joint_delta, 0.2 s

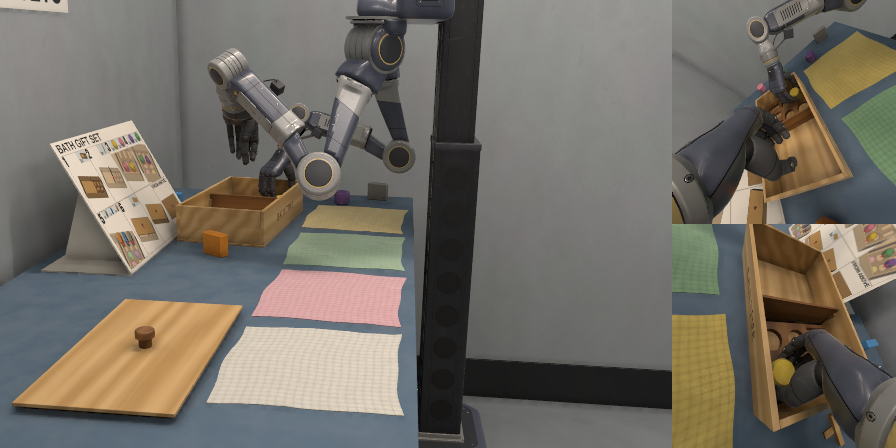R joints 19 -9 -18 114 22 -89 -46, 329 -119 43, -16 -4 -99, 65 75 -14, 39, tips 16 19 124, 22 73 125, 3 73 125, -12 67 121, -27 69 110. L joints 41 33 -41 109 68 -115 -53, 371 141 202, 0 0 -100, 1 100 0, 30, tips 15 -24 124, 21 -69 125, 4 -69 125, -12 -70 121, -27 -72 109. Torso joints 636. Base. Camera 34 1750 475, 8 -96 -26, -100 -8 2

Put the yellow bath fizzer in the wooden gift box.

R499498499498494507502485t500517497i499490498m500494499r500500500l500500500 Lt500500500i500500500m500500500r500501500l500499500
